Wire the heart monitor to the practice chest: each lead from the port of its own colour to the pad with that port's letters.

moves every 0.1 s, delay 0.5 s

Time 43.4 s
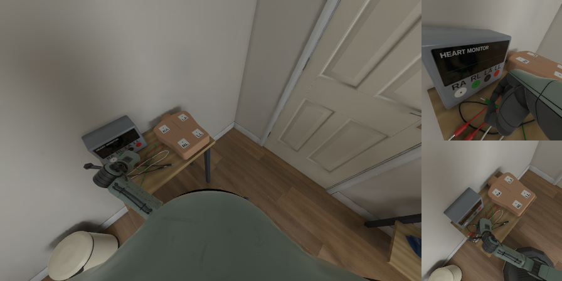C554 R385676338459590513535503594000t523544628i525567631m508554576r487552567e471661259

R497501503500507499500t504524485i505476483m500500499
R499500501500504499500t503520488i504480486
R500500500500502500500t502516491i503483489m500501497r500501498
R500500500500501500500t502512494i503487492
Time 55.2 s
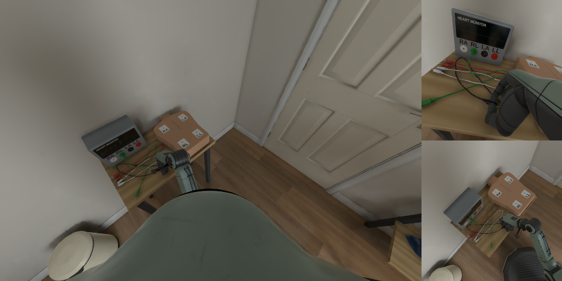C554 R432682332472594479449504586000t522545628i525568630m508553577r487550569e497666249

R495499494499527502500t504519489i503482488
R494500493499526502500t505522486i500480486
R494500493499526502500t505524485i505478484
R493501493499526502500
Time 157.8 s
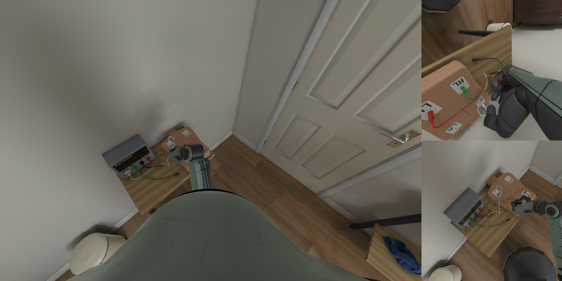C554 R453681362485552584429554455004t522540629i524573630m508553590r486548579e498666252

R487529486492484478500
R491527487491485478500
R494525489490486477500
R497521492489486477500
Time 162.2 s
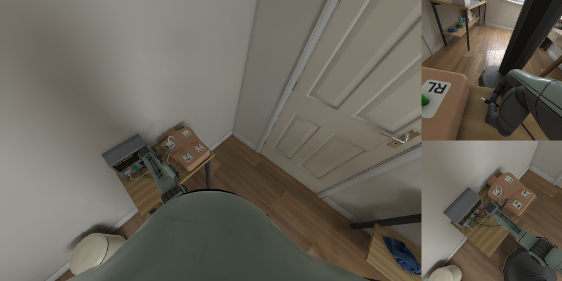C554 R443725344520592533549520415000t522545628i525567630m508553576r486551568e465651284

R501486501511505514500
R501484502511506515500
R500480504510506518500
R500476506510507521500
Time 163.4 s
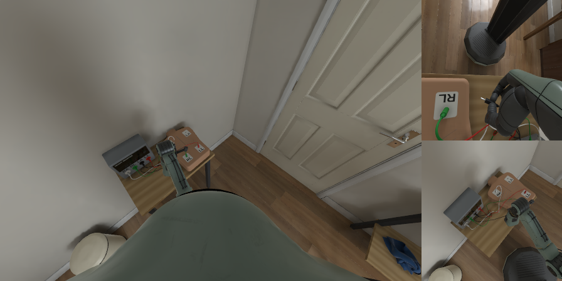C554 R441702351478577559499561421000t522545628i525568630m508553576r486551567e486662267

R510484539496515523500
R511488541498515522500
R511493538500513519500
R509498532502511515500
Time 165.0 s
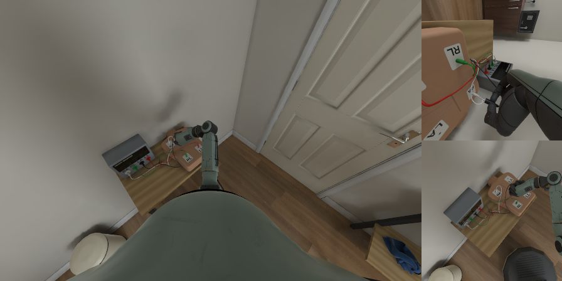C554 R450681391451553569424514436000t523544628i525567630m508555574r486552565e499655288

hold
Re500504501
Re500507502
R500499500e500509502
Re500510503
Re500512503
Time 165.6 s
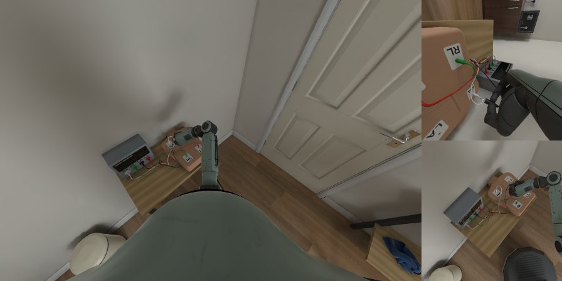C554 R450681391451553569424514436000t523544628i525568630m508555575r486552567e499655288

Re500513504
Re500515505
Re500516505
Re500516506
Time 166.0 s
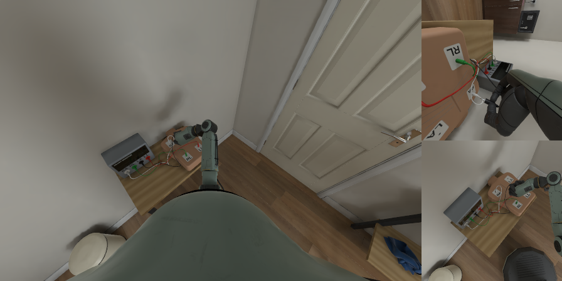C554 R450678391451553569424514436000t523544628i525568630m508555575r486552567e499655288

Re500516506
Re500516506
Re500516507
Re500516507
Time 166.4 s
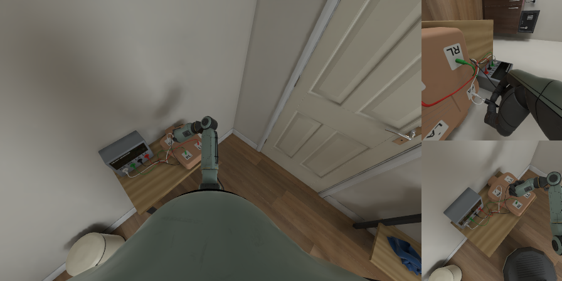C554 R450672391452553569424514436000t523544628i525568630m508555575r486552567e499654290

Re500516507
Re500516508
Re500516508
Re500514508
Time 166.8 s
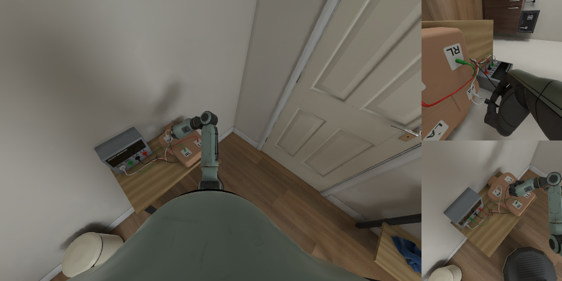C554 R450663391452553569424514436000t523544628i525568630m508555575r486552567e499653292

Re500511506
Re500508505
R500501500e500506504
Re500505503
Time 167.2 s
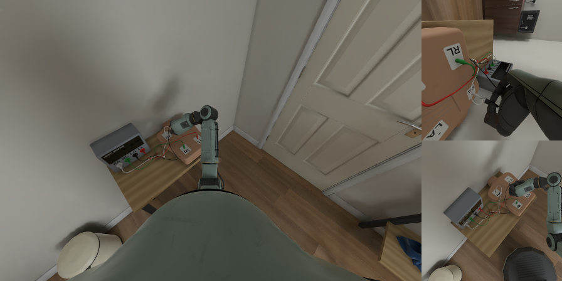C554 R450654391452553569424514436000t523544628i525568630m508555575r486552567e499651295

hold
hold
hold
R500502511500501502500
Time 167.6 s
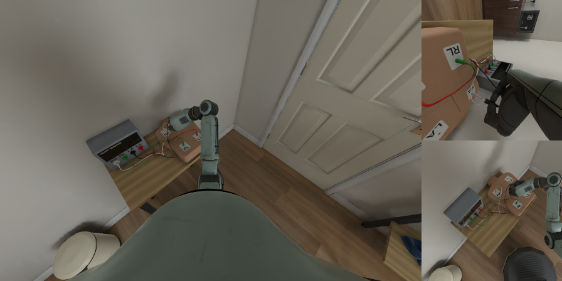C554 R450646391451553569424514436000t523544628i525568630m508555575r486552567e499650298

R500503524500502504500
R501506538500503505500
R501510547501504505500t502513494i503487492r500500501
R501514547501504506500t502515492i503485490
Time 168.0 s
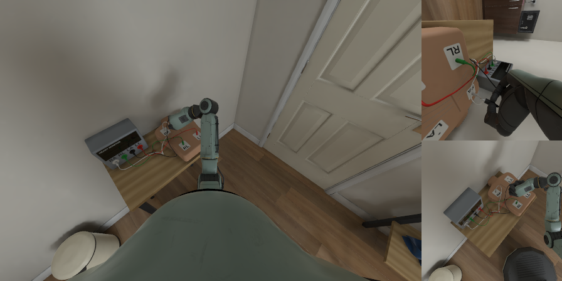C554 R450645391451553569424514436000t523544628i525568630m508555575r486552567e499649299

R501518543501504506500t503518490i503482488
R501522536501505505500t504521488i502480486
R501526528501505505500t505523486i503478484
R500525518501503504500t504525484i504477484
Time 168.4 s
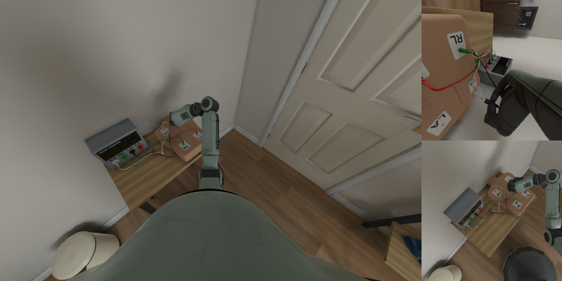C554 R450646401451551570422510438000t523544628i525568630m508555575r486552567e500645304

R500521510501502503500
R500515504501502502500
R500510501t503522487i504478486r500500499
R500505500500501500500t503518490i503482489m500500499r500500498
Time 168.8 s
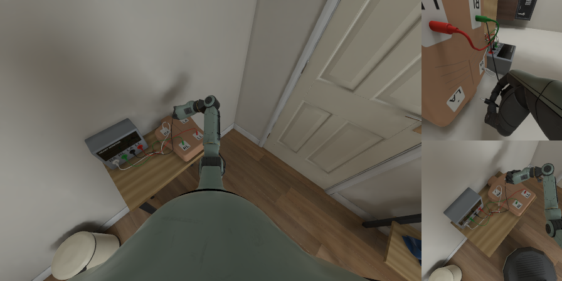C554 R450654420451546574418504443000t522545628i525567630m508555575r486552568e501637313

R500502500500501500500t502514493i502485492m500500498r500501498
Rt502511494i502488494m500500499
hold
Rm500500501r500499501
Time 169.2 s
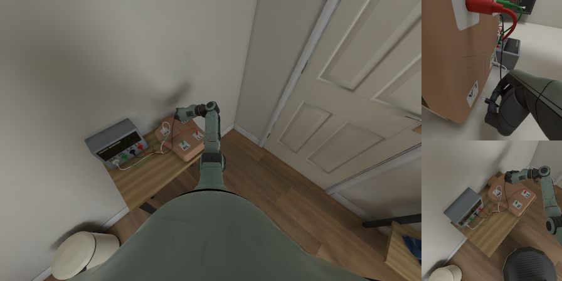C554 R450663426451543576416500446000t522545628i525568630m508555575r486552568e501635316

hold
hold
hold
hold
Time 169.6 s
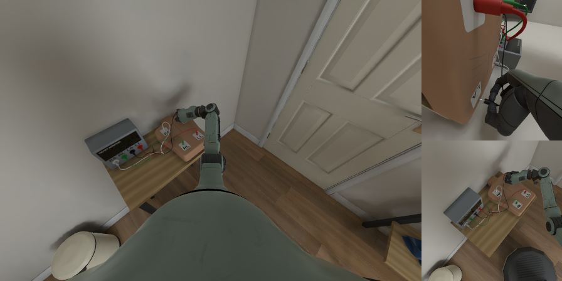C554 R450665426452543576415500447000t522545629i529567631m508555574r486553566e501635315

R500501499502500503500
R499501499503500506500
R500502499503500507500
R500501500504501508500
R500502499503501507500
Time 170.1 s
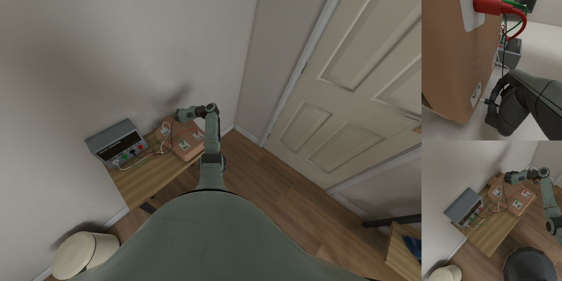C554 R450665426452543576415500447000t521545629i527567631m508555574r486552567e501635315

R500501499502500505500
R500500500
R500501500501500501500
hold
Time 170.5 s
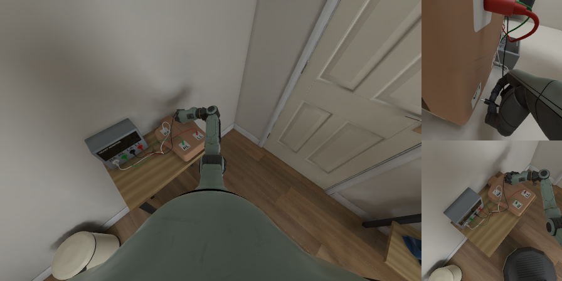C554 R450665426449536578416495447000t521545629i527567631m508555574r486552567e502636314

hold
hold
hold
hold
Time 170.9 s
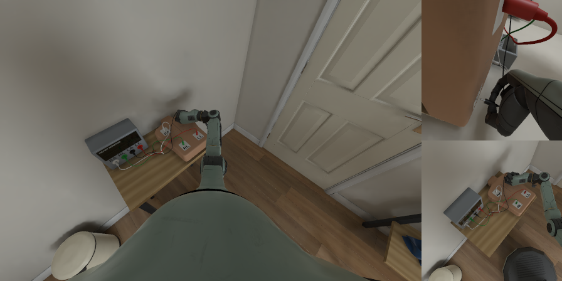C554 R450665426447530579416491447000t521545629i527567631m508555574r486552567e502637313

R500501500
R500503500t503512493m500499501
R500504500
R501505500501500499500
R502506499501500498500
hold
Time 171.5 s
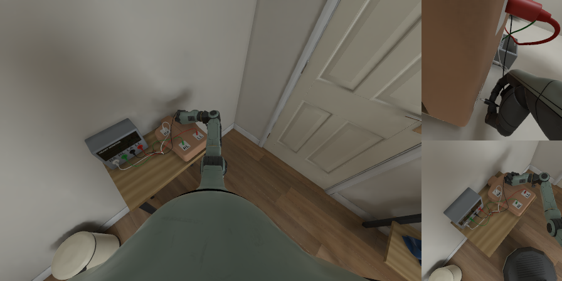C554 R450665426447529579416491447000t521545629i527567631m508555574r486552567e502637313

Rt504514493i501487493
Rt504516491i501485491
Rt504519489i501483489
Rt505521487i501480486
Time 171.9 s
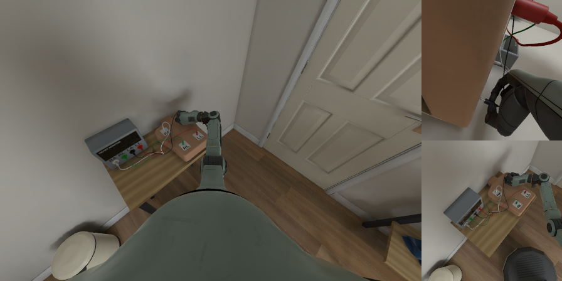C554 R450667426447529580416491447000t522544629i527567631m508554575r486552567e502637313

R500503499501500499500t505523485i503479485
R500504498502500497500t506525483i505477483
R500506498502500497500
R501507498
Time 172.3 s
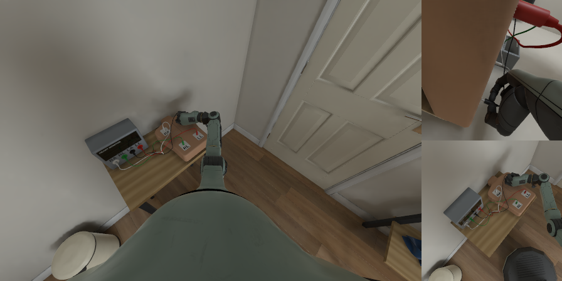C554 R450667426447529580416493447000t522545629i528567631m508554575r486552567e503637313

R501507498500500499500
R501508498
R500509498
R501511498
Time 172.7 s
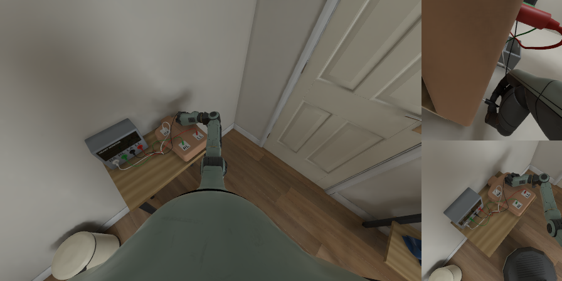C554 R450668426448529580415495447000t522545628i525567631m508554575r486552567e502638313

R501513498
R501512498
R501513497t505524484
R501515497
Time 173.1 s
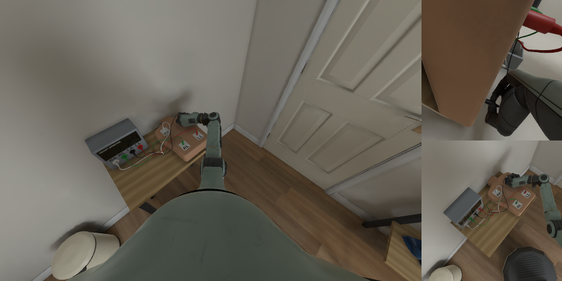C554 R451669426448528581415498447000t521545628i524567631m508554575r486552567e502638313

R501517497
R500502502500500500500
hold
hold
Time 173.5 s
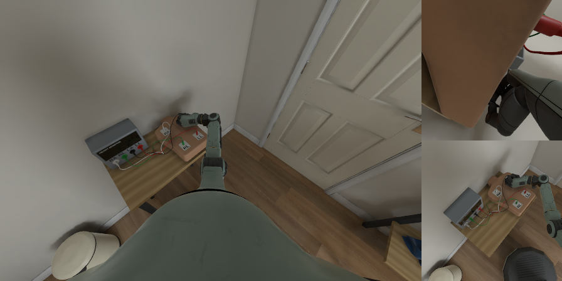C554 R451670426448528581415497447000t521545628i524568631m508554575r486552567e502638313

hold
hold
hold
R501501500t505521487i504479486
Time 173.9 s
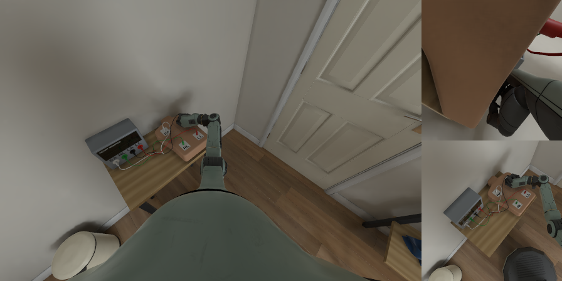C554 R451671426448528581415497447000t519546628i524568631m508554575r486552567e502638313

Rt502509495i502490495
Rt500499500i500499500
R501501499i499500500
Rt500499500i499501500
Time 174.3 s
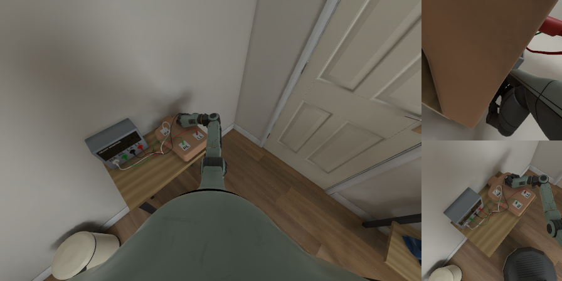C554 R451671426448528581415497447000t520546628i524568631m508554575r486552567e502638313

R501501500i500501499
R502500498t500498500i500502499
R503499496t500495500i499504499
R505497493t500497500
